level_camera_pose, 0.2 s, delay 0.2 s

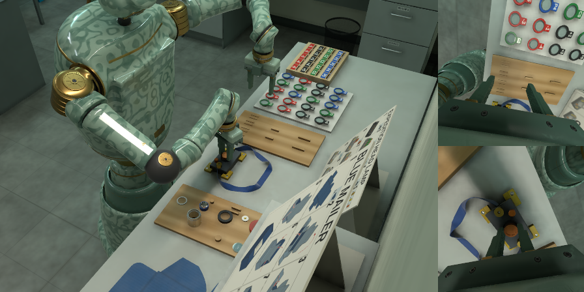R 7 1004 1047, 0 100 0, -66 0 75, 27. L 131 897 1264, 0 100 0, 86 0 -50, 68. Base. Camera 1049, -1 68 73, 100 2 0
R502751512500600500434500575027 L533724566500600500586500450068 B500500500

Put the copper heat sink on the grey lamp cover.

R502751512500600500434500575042
